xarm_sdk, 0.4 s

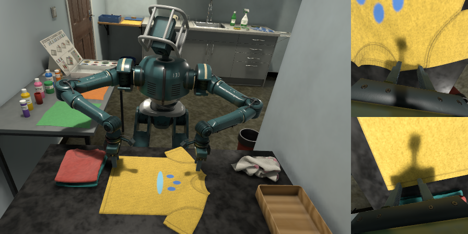R 425 -209 770, 0 1 -100, 100 1 0, 42. L 428 183 771, 1 -1 -100, -100 0 -1, 42. Base. Camera 1253 -2 1540, -85 6 -52, 2 100 8
right.set_servo_cartesian([425.2, -209.0, 770.1, 179.8, -0.4, 90.5])
right.set_gripper_position(324)
left.set_servo_cartesian([428.5, 182.6, 771.4, -179.3, -0.3, -89.7])
left.set_gripper_position(324)
base.move(0.0, 0.0, 0.0)

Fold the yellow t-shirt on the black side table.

right.set_servo_cartesian([429.5, -210.0, 758.3, 179.8, -0.4, 90.5])
left.set_servo_cartesian([428.7, 182.7, 759.8, -179.3, -0.3, -89.7])
base.move(-0.2, 0.2, 0.0)
